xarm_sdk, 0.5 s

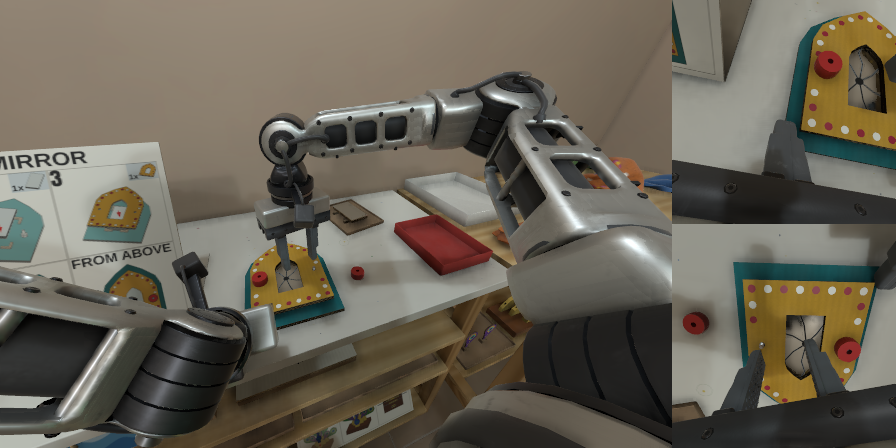R 410 -190 72, 0 0 -100, 6 100 0, 43. L 372 -62 23, 64 -21 -74, -31 -95 0, 0. Base. Head -37 32. Camera 112 -53 342, 68 -51 -53, -60 -80 0
right.set_servo_cartesian([410.4, -189.7, 71.5, -179.8, 0.0, 176.6])
right.set_gripper_position(329)
left.set_servo_cartesian([371.5, -61.6, 23.2, 179.7, -42.2, -17.6])
left.set_gripper_position(0)
base.move(0.0, 0.0, 0.0)
head.move(-36.5, 31.7)

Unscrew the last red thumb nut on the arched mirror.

right.set_servo_cartesian([432.6, -139.2, 71.3, -179.9, 0.1, 118.3])
left.set_servo_cartesian([371.1, -61.3, 20.3, 179.8, -41.7, -17.7])
